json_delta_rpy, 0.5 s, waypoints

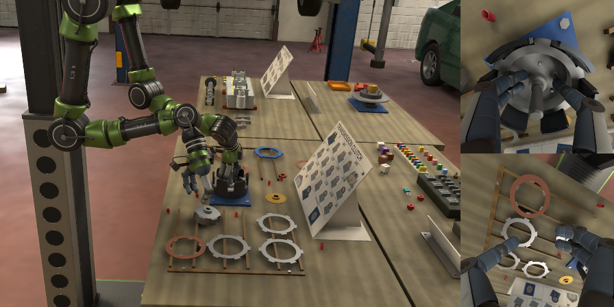R 376 -280 983, 0 0 -100, -50 86 0, 52, tips 0 -35 133, 12 34 134, -12 34 134. L 480 42 873, -2 -4 -100, 50 87 -4, 42, tips 0 34 146, 12 -23 145, -12 -28 147. Base. Camera 419 -1490 1650, 3 92 -40, 100 -1 5

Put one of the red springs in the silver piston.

{"right": {"position": {"x": 0.3, "y": -0.1, "z": -0.2}, "grip": 0.42, "thumb": {"thumb_x": 0.0, "thumb_y": -0.2, "thumb_z": 0.0}, "index": {"index_x": 0.0, "index_y": 0.3, "index_z": 0.1}, "middle": {"middle_x": 0.0, "middle_y": 0.3, "middle_z": 0.1}}, "left": {"position": {"x": 7.4, "y": 3.8, "z": 73.5}, "rotation": {"roll": -0.6, "pitch": -0.3, "yaw": -0.1}, "thumb": {"thumb_x": 0.0, "thumb_y": -4.7, "thumb_z": -0.8}, "index": {"index_x": 0.0, "index_y": -6.4, "index_z": 1.6}, "middle": {"middle_x": 0.0, "middle_y": 1.1, "middle_z": -0.1}}}
